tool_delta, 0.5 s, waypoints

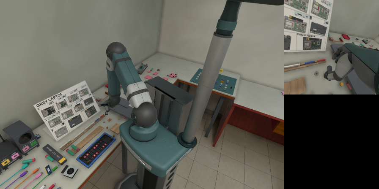R -236 844 922, -25 97 -6, -21 0 98, 17, tips 17 25 107, 17 69 107, 7 44 74. Base. Camera 1737, 3 58 81, 100 -5 0

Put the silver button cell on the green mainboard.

R499501500500500499501t500500500i500500500m500500500 B514500498
